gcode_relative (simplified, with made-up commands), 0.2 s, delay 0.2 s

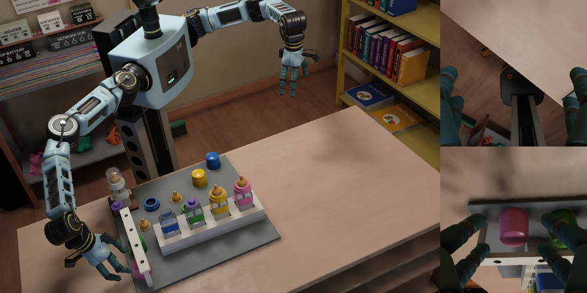R 306 -680 86, 27 30 -91, -74 68 0, 57, tips 19 -37 131, 19 36 131, -19 36 131, -19 -36 131. L 539 91 254, 0 0 -100, 0 -100 0, 112, tips 19 66 131, 19 -66 131, -19 -66 131, -19 66 131. Base. Camera 1000 -1157 1107, -41 64 -64, 88 45 -11

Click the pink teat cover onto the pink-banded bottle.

T1 G91 G1 X5.0 Y5.7 Z-18.5 A0.0 B0.0 C0.0 S57.8
